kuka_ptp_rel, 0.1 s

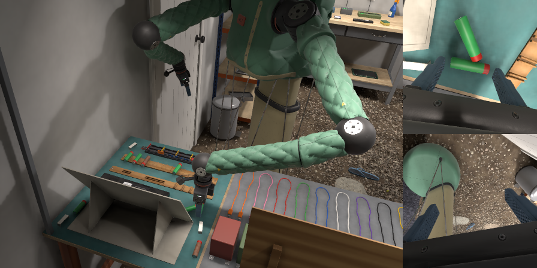R joints 83 -17 146 138 -50 -50 -121, 226 -394 86, -29 0 -96, -18 -98 6, 110. L joints 46 63 -82 106 61 -66 4, 614 399 26, 0 0 -100, -69 -73 0, 80. Torso joints 917. Base. Camera 1153 1152 1004, -47 -68 -57, -84 53 6

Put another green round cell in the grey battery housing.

L: PTP_REL {A1 -0.01, A2 0.04, A3 0.01, A4 0.01, A5 0.14, A6 0.01, A7 -0.08}
L: GRIP(39.9)
